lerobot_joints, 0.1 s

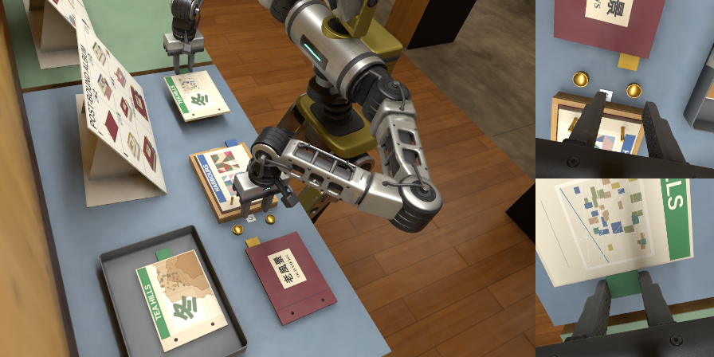R joints 103 82 -111 128 -94 83 -41, 323 -324 62, 0 0 -100, 100 -6 0, 31. L joints 92 63 -89 116 92 -92 -41, 392 262 114, 0 0 -100, 100 -6 0, 40. Torso joints 390. Base. Camera 759 708 906, -42 -49 -76, -86 49 16
{"right_j1.pos": 103.1, "right_j2.pos": 81.9, "right_j3.pos": -111.2, "right_j4.pos": 127.9, "right_j5.pos": -93.6, "right_j6.pos": 82.5, "right_j7.pos": -40.7, "right_grip.pos": 28, "left_j1.pos": 92.1, "left_j2.pos": 63.3, "left_j3.pos": -88.7, "left_j4.pos": 116.0, "left_j5.pos": 92.2, "left_j6.pos": -92.4, "left_j7.pos": -40.7, "left_grip.pos": 37, "t1.pos": 389.8, "forward.pos": 0.0, "left.pos": 0.0, "turn_left.pos": 0.0}

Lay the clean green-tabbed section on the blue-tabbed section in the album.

{"right_j1.pos": 104.5, "right_j2.pos": 82.1, "right_j3.pos": -109.5, "right_j4.pos": 128.3, "right_j5.pos": -91.5, "right_j6.pos": 84.7, "right_j7.pos": -40.6, "right_grip.pos": 0, "left_j1.pos": 92.1, "left_j2.pos": 63.4, "left_j3.pos": -88.7, "left_j4.pos": 116.0, "left_j5.pos": 92.2, "left_j6.pos": -92.3, "left_j7.pos": -40.8, "left_grip.pos": 37, "t1.pos": 389.9, "forward.pos": 0.0, "left.pos": 0.0, "turn_left.pos": 0.0}
